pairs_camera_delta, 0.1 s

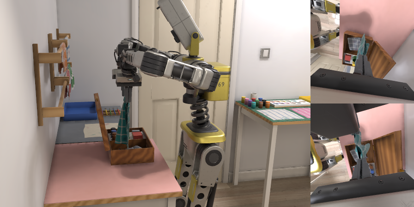R -149 -47 1654, 2 100 7, -97 4 -24, 2. L -126 -19 1571, -7 91 42, -97 3 -23, 2. Base. Camera 716, 2 -97 -25

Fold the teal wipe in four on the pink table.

R: position x=-5 y=-6 z=+27 rotation rx=+0.3 ry=+0.6 rz=-0.2 grip=+3 | L: position x=-6 y=-7 z=+27 rotation rx=+0.7 ry=+0.5 rz=+0.1 grip=-2 | base forward=+0 left=+0 turn_left=+0.0
